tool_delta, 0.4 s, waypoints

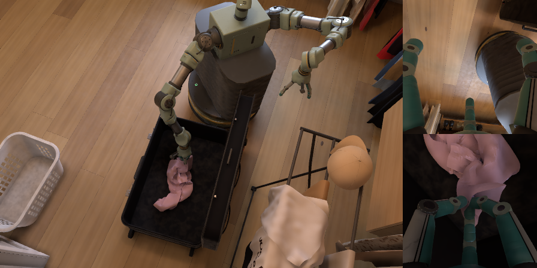R -63 1937 692, 2 97 -23, -10 24 97, 0, tips 0 -14 144, 5 2 145, -5 2 144. L 514 1391 894, 0 100 0, -91 0 -41, 142, tips 0 82 147, 71 -41 147, -71 -41 147. Camera 2157, 2 91 41, 100 -2 0

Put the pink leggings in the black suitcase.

R483560575494501505505t500514493i480490485m519490486 L500500500500500500500
